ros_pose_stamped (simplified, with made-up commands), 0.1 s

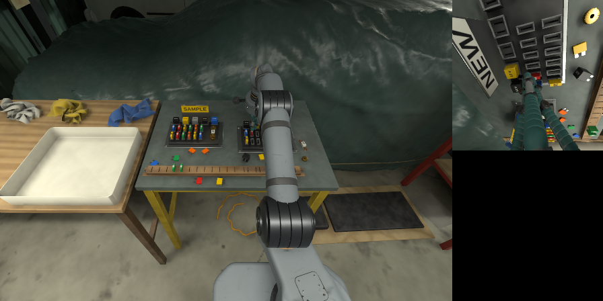R 767 42 68, 18 0 -98, -85 -50 -16, 2. Base. Head 0 49. Camera 15 169 756, 66 0 -75, 0 -100 0
pose: {position: {x: 0.7673, y: 0.0418, z: 0.0682}, orientation: {x: -0.862, y: 0.498, z: -0.080, w: 0.045}}
gripper: {position: 0.0018}
base: {forward: 0.0000, left: 0.0000, turn_left: 0.000}
head: {pan: 0.001, tilt: 0.851}

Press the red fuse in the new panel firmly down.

pose: {position: {x: 0.7663, y: 0.0428, z: 0.0602}, orientation: {x: -0.863, y: 0.498, z: -0.075, w: 0.041}}
gripper: {position: 0.0012}
base: {forward: 0.0000, left: -0.0002, turn_left: 0.000}
